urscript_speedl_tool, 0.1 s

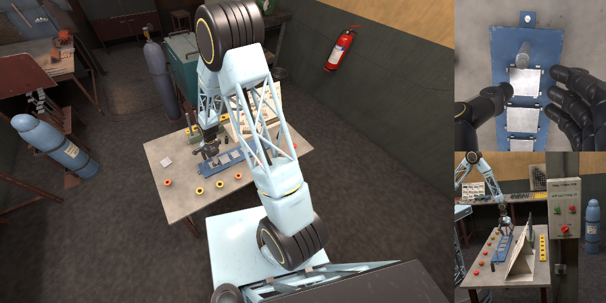R -93 857 547, 0 100 0, -48 0 88, 44, tips 0 -35 176, 30 32 178, 0 33 178, -30 32 178. Camera 929, 0 82 58, 100 0 0

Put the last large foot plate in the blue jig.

speedl(in_tool([0.071, 0.185, -0.063, -0.01, 0.00, -0.32]), a=5)
rq_move(181)
set_thumb([0.000, 0.000, 0.000])
set_index([0.000, 0.000, 0.000])
set_middle([0.000, 0.000, 0.000])
set_ring([0.000, 0.000, 0.000])
